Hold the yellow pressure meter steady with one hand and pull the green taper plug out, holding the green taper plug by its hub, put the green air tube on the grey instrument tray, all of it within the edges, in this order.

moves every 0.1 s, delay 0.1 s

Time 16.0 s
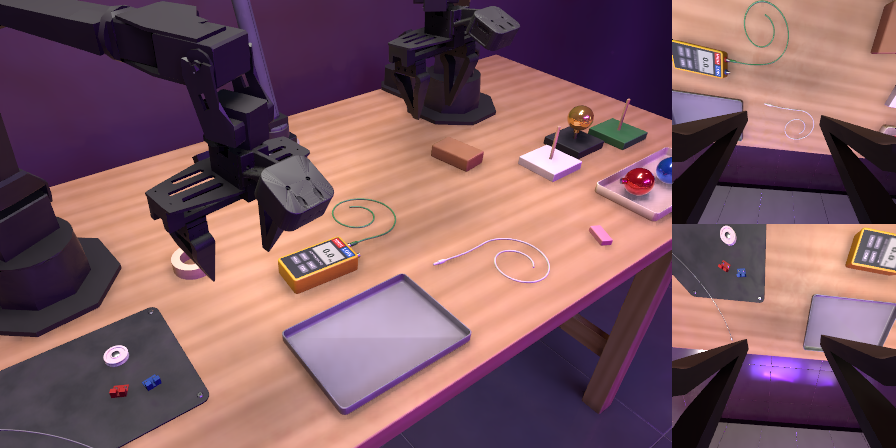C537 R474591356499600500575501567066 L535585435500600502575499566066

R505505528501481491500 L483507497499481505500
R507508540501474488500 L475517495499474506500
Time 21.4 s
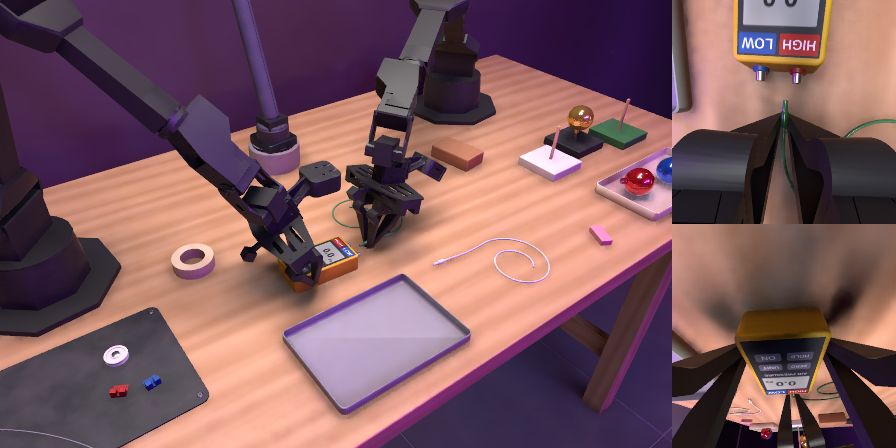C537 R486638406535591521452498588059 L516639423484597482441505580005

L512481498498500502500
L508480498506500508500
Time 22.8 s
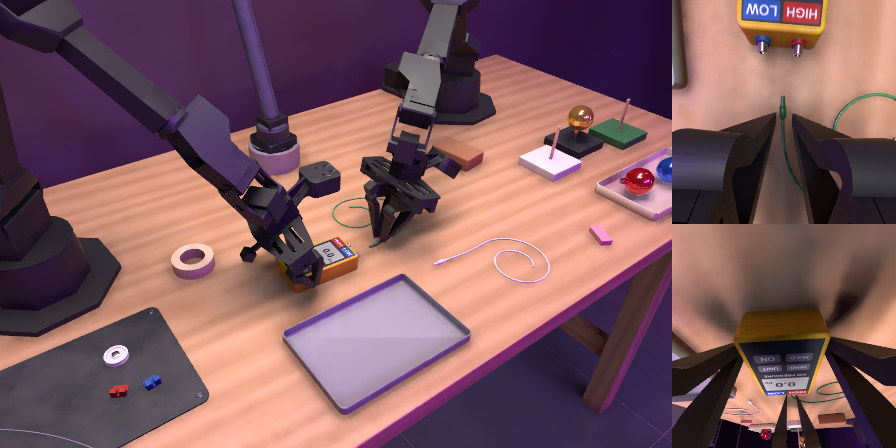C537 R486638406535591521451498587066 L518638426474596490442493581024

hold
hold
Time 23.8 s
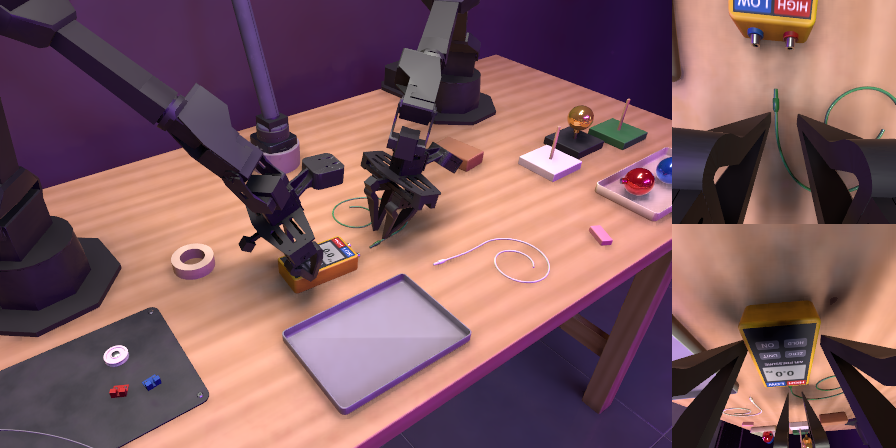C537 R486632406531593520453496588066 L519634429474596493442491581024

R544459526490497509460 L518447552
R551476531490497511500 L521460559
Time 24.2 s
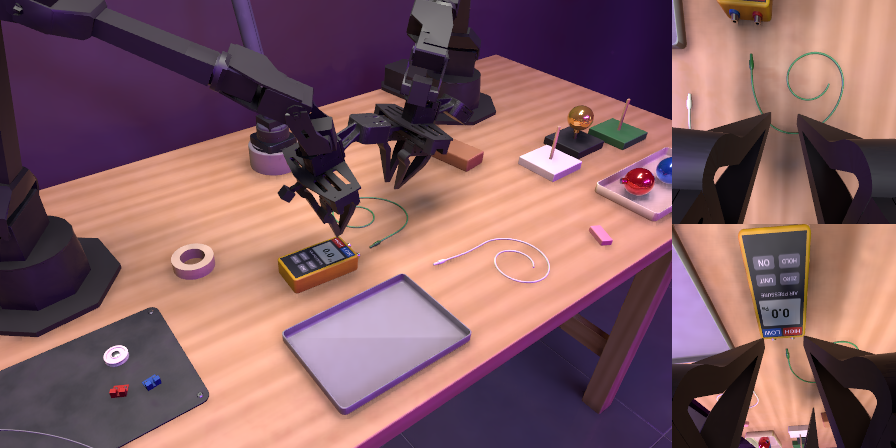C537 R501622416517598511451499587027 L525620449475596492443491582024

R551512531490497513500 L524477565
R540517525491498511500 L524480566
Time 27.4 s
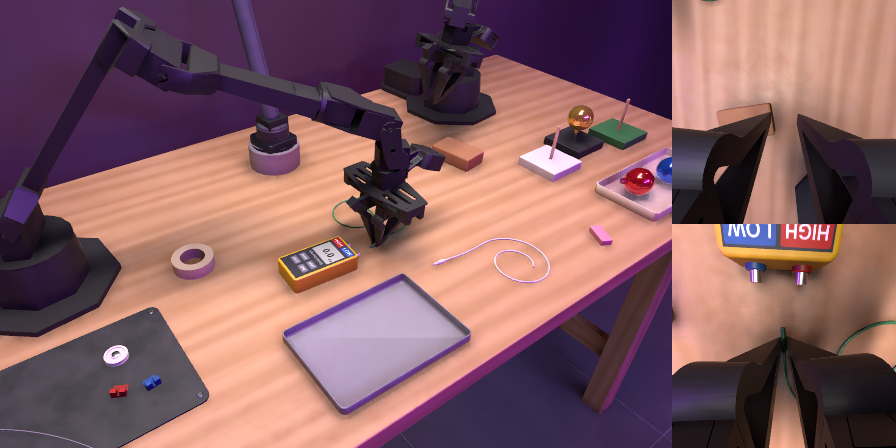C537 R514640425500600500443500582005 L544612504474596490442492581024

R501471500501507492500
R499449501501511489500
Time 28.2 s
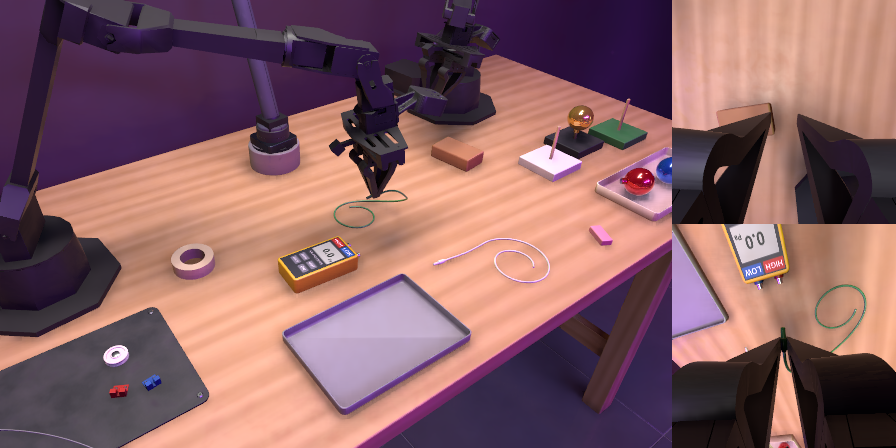C537 R513610426516599500476503597005 L544612504474596490442492581024

R497395505506525486500
R496395505507525487500
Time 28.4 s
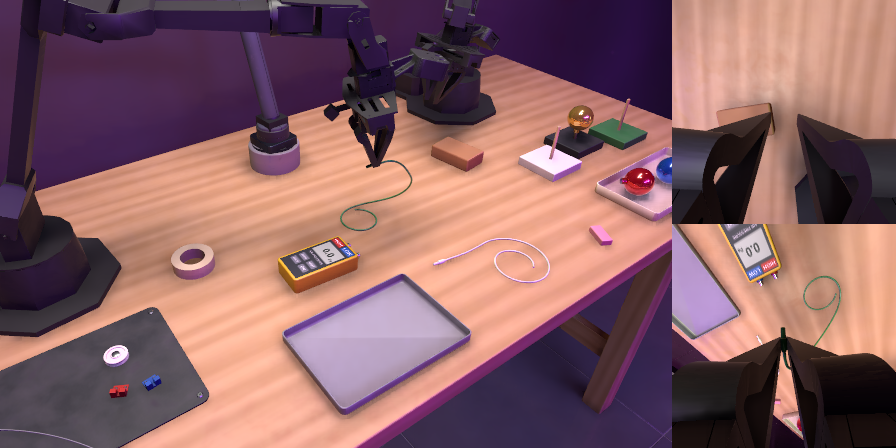C537 R513600426520598500488502599005 L544612504474596490442492581024

R494398500507525487500
R491403492507525488500
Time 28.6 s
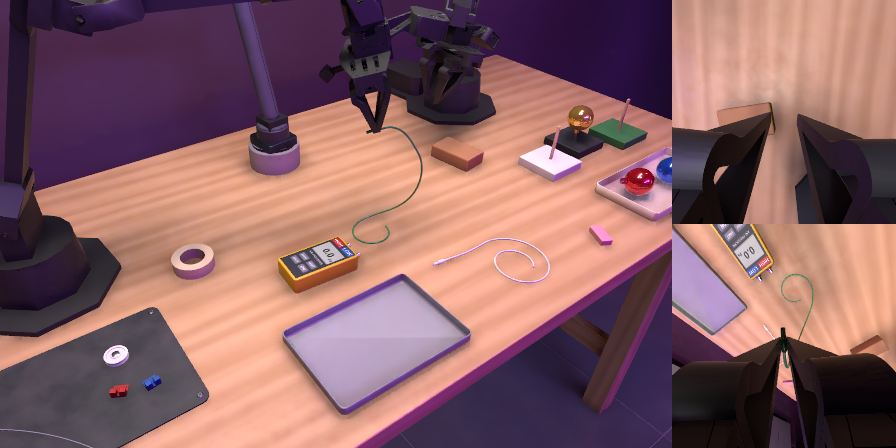C537 R513583427526597500507498600005 L544612504474596490442492581024

R488415479507525489500
R484432464507526489500
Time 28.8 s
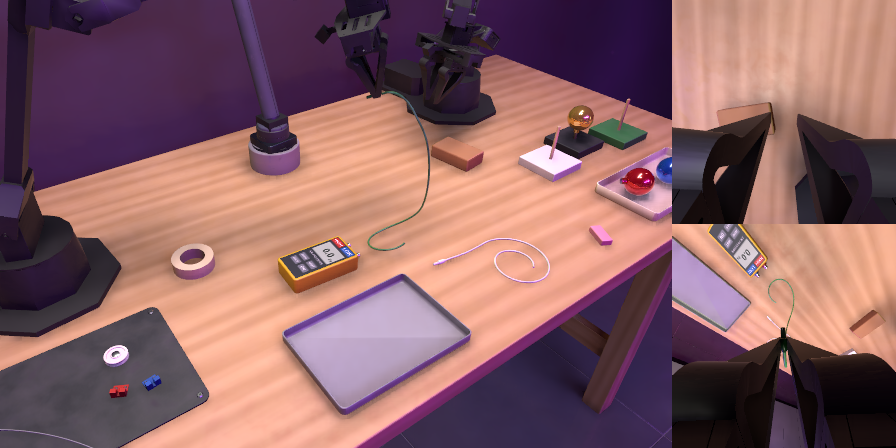C537 R512573427529596499517496598005 L544612504474596490442492581024

R482450448507526490500
R481465438506527490500
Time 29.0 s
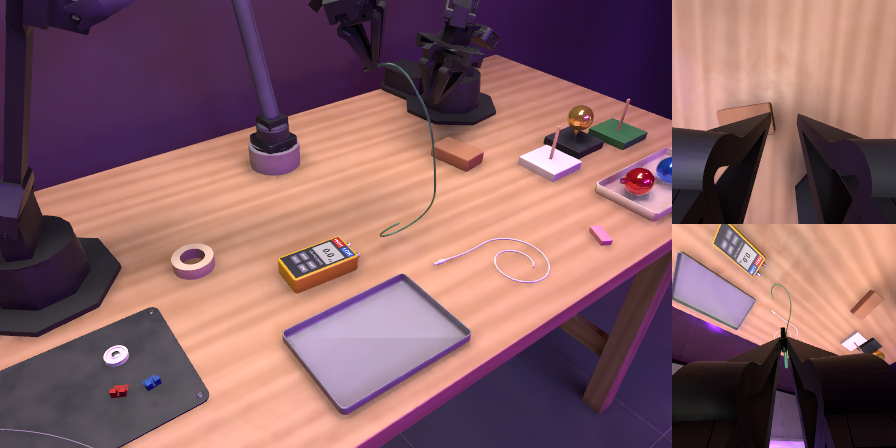C537 R511564424532595498530491595005 L544612504474596490442492581024

R480478435506526493500
R479487436508525495500
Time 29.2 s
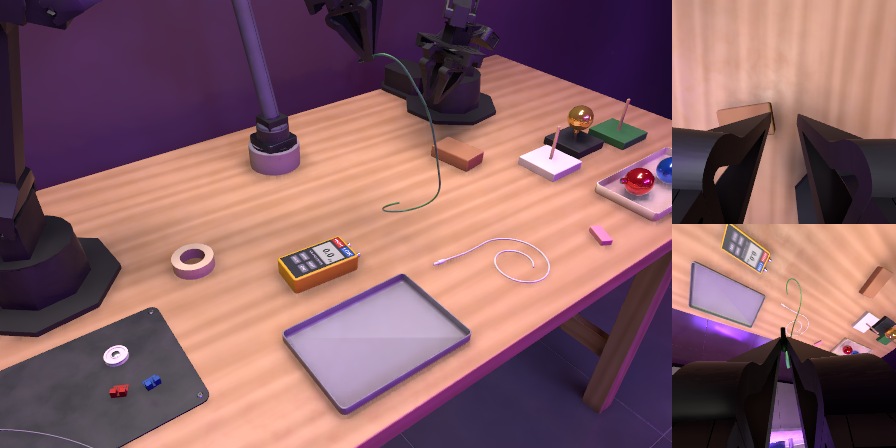C537 R508559414535594497544487589005 L544612504474596490442492581024

R478491438509524498500
R479492439509522499500
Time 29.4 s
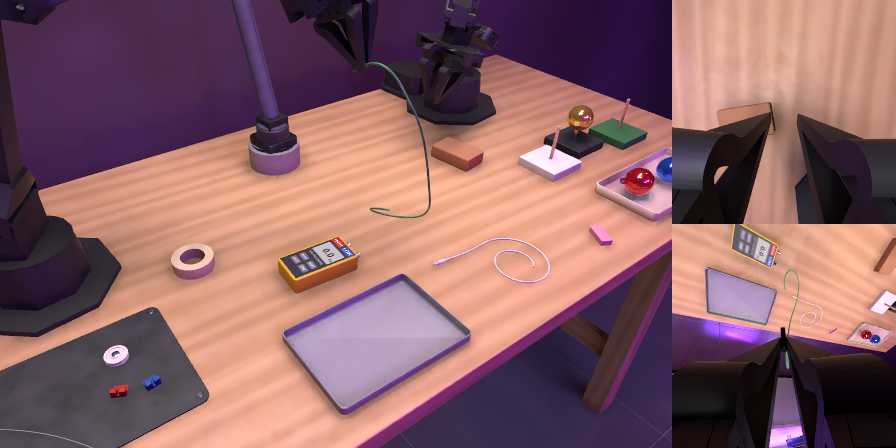C537 R506559404535593495556483581005 L544612504474596490442492581024

R481492445508520500500
R483492456507516502500
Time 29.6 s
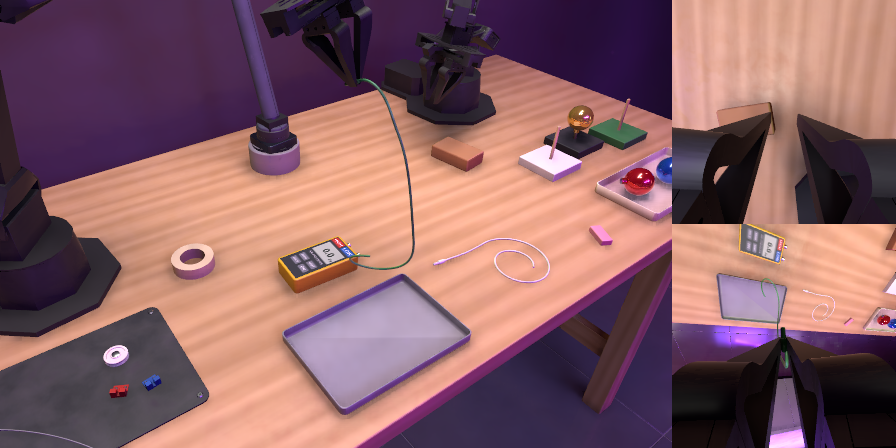C537 R503559393534594495567480572005 L544612504474596490442492581024

R486491470505511503500
R490490483504506505500
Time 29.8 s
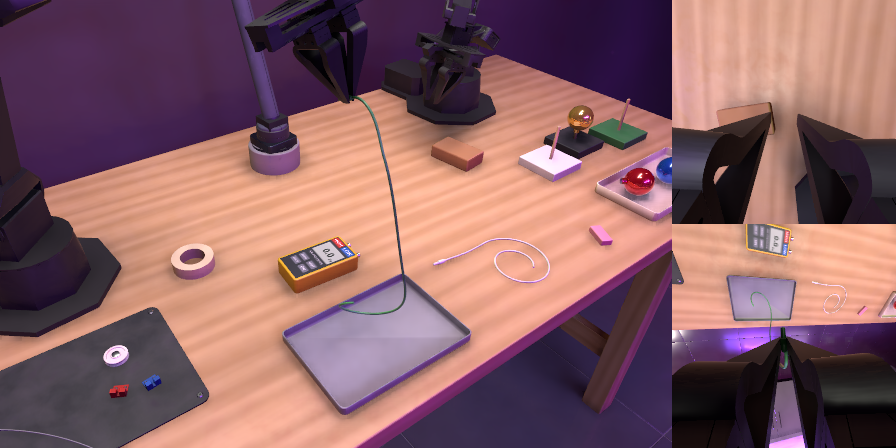C537 R501560385531595495574479563005 L544612504474596490442492581024

R496492493503503504500
hold
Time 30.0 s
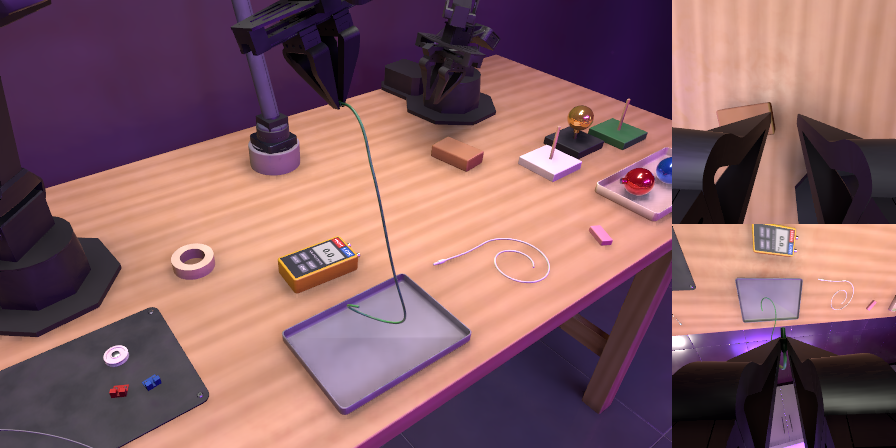C537 R499559381528596496578479559005 L544612504474596490442492581024

R499493499500501500500
hold
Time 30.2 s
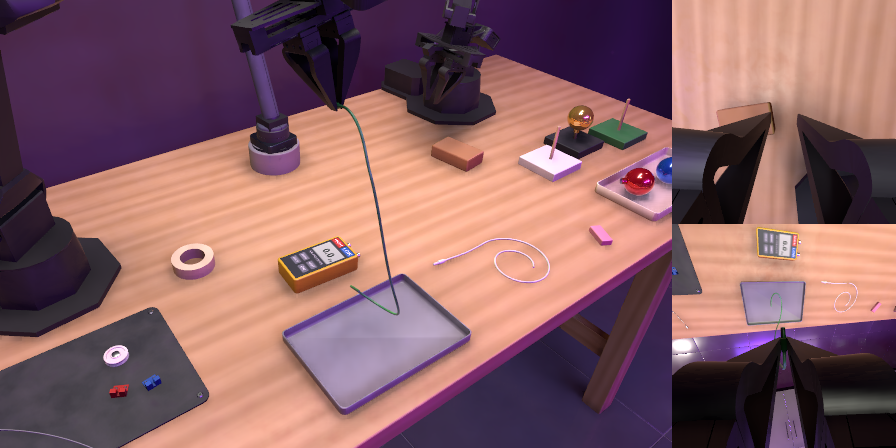C537 R499559381525597497579481558005 L544612504474596490442492581024

R500493499
hold
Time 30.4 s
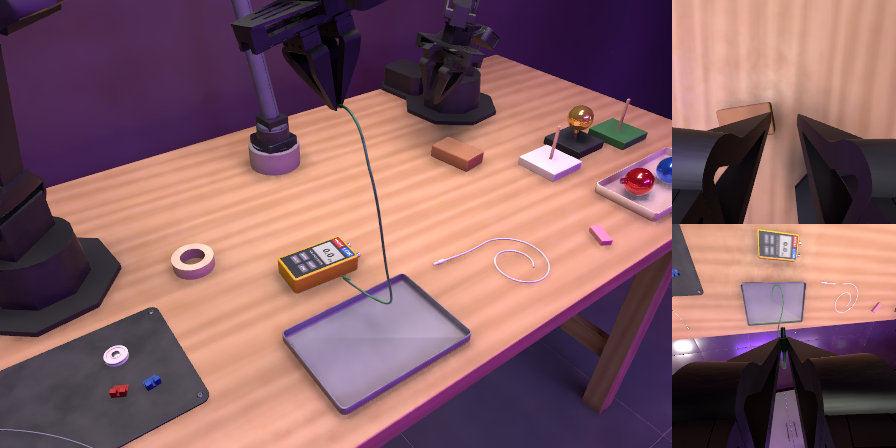C537 R498559381525597497579482558005 L544612504474596490442492581024

hold
hold
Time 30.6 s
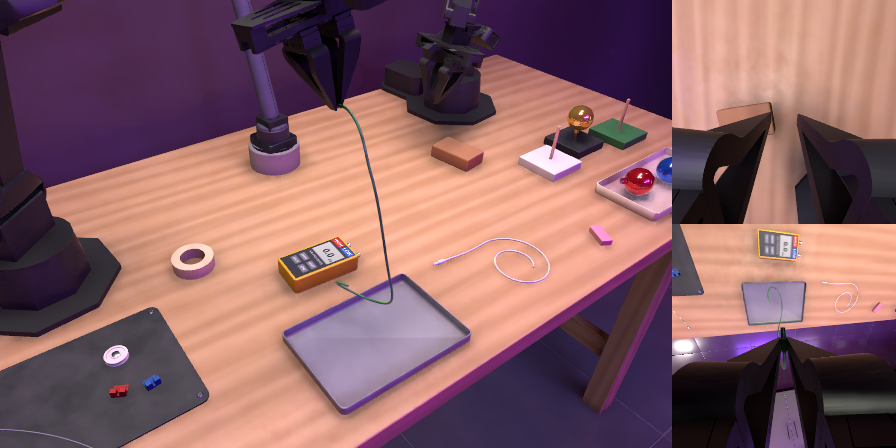C537 R499559381524597497579482558005 L544612504474596490442492581024

hold
hold
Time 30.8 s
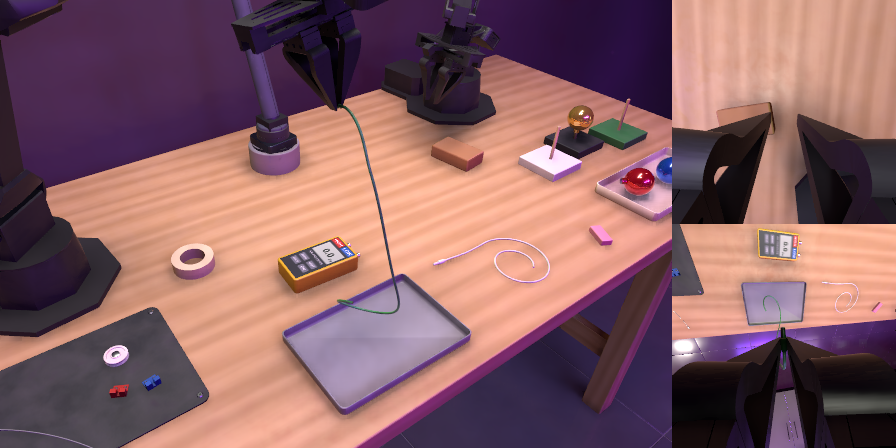C537 R499559381524597497579482558005 L544612504474596490442492581024

hold
hold
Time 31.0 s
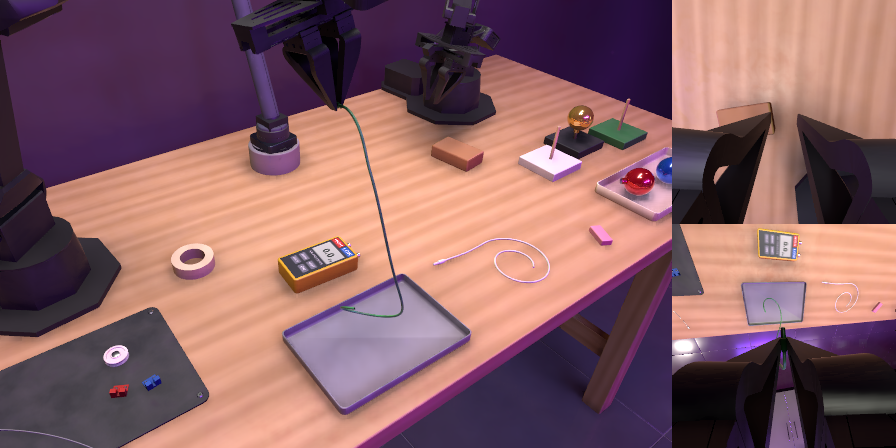C537 R499559381524597497579482558005 L544612504474596490442492581024

hold
hold
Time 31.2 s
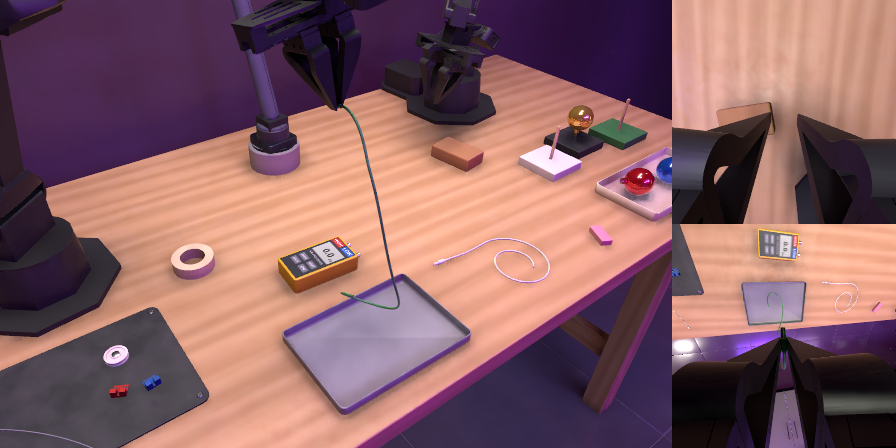C537 R499559381524597497579482558005 L544612504474596490442492581024

hold
hold
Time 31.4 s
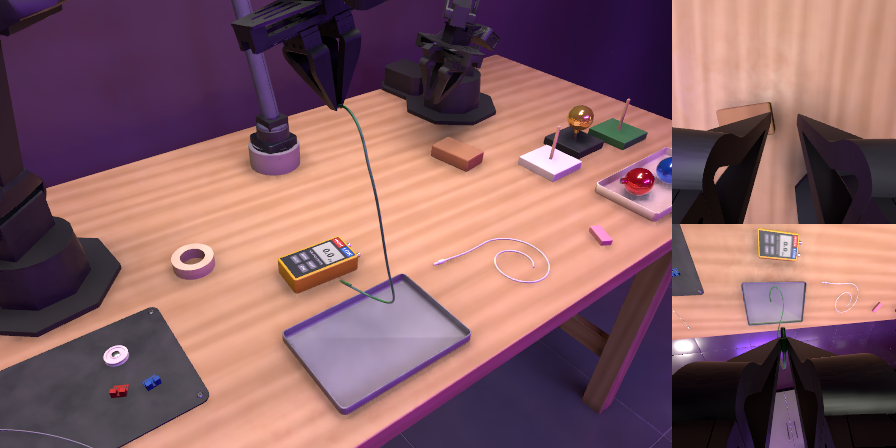C537 R499559381524597497579482558005 L544612504474596490442492581024

hold
hold
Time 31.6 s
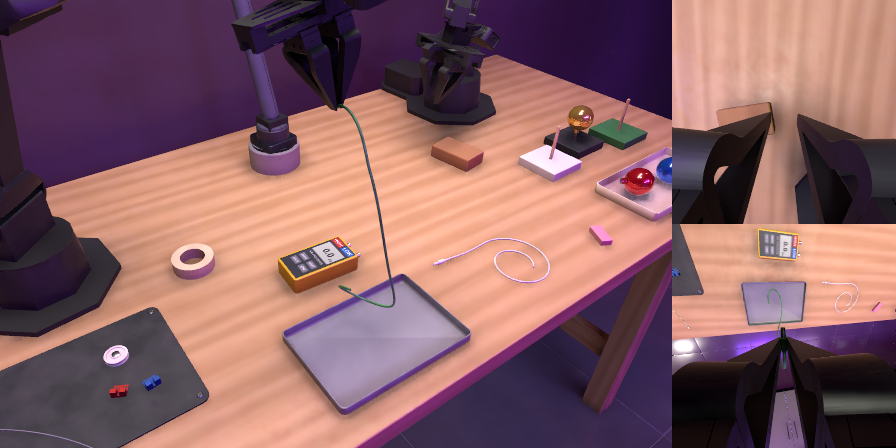C537 R499559381524597497579482558005 L544612504474596490442492581024

hold
hold
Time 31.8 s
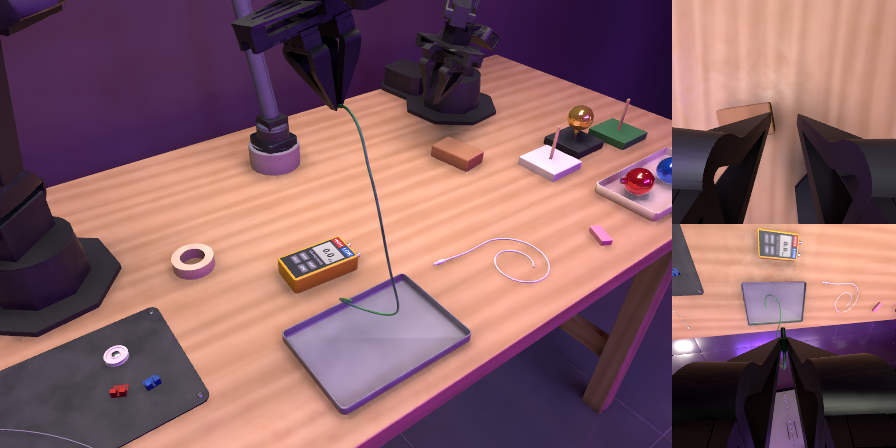C537 R499559381524597497579482558005 L544612504474596490442492581024

hold
hold
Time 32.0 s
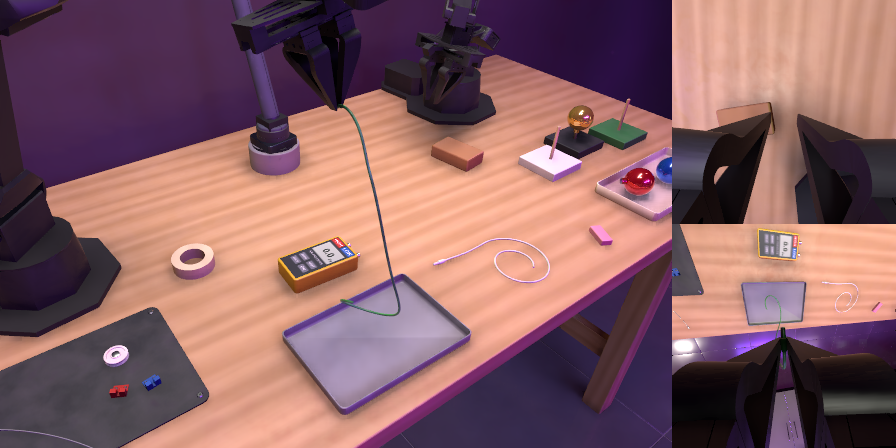C537 R499559381525597497579482558005 L544612504474596490442492581024

hold
hold
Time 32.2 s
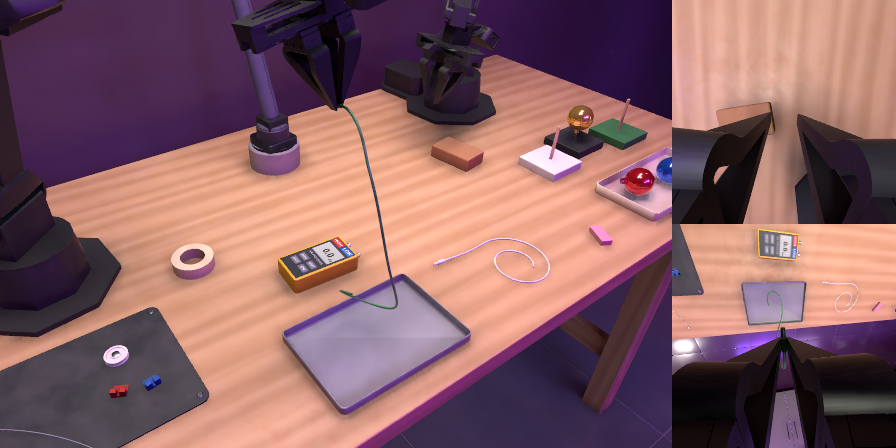C537 R499559381525597497579482558005 L544612504474596490442492581024

hold
hold
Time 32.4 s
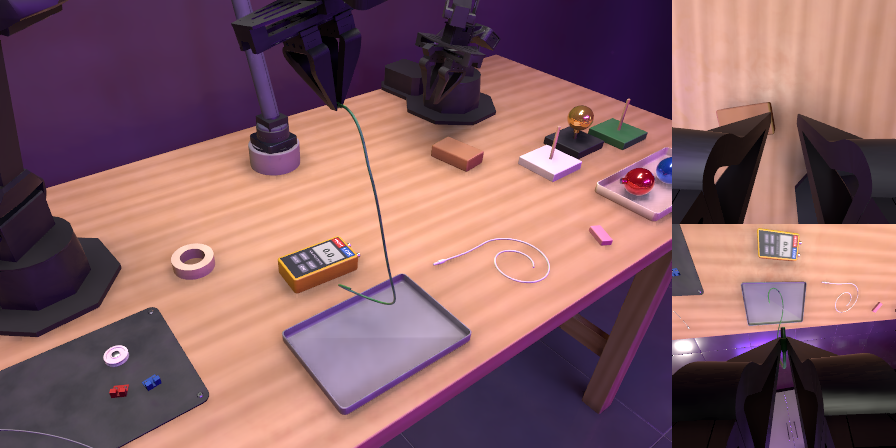C537 R499559381525597497579482558005 L544612504474596490442492581024

hold
hold
